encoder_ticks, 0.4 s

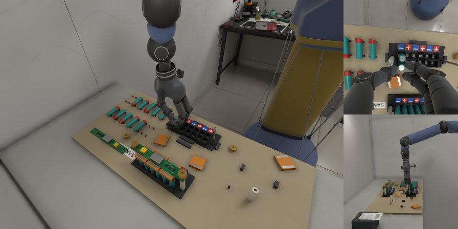R joints 103 60 -117 91 -74 11 39, 740 -538 89, -6 8 -100, 15 99 7, 15, tips 0 -20 176, 15 20 178, -15 15 177. Torso joints 712. Base. Camera 1147 -312 529, -64 -37 -67, -46 88 -5
3217,2735,712,3089,1202,2173,2487,15,0,-20,176,15,20,178,-15,15,177,712,0,0,2048

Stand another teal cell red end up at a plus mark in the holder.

3231,2738,720,3091,1180,2179,2486,17,0,-21,177,15,19,178,-15,19,178,712,0,0,2048
